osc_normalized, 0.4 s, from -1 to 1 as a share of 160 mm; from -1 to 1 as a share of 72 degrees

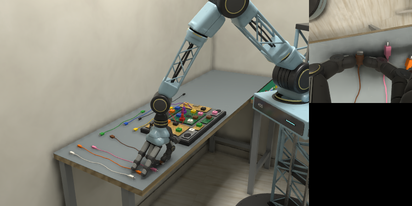R 679 -29 6, 5 2 -100, 90 44 6, 12, tips 0 -20 158, 30 119 162, 0 15 160, -30 121 160. Base. Camera 1036 1105 739, -27 -89 -36, -95 30 -3

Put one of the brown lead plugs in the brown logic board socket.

[-0.200, -0.095, 0.190, -0.001, 0.010, -0.082, 1.00, 0.000, 0.000, 0.000, 0.000, 0.000, 0.000, 0.000, 0.000, 0.000, 0.000, 0.000, 0.000, 0.000, 0.000, 0.000]
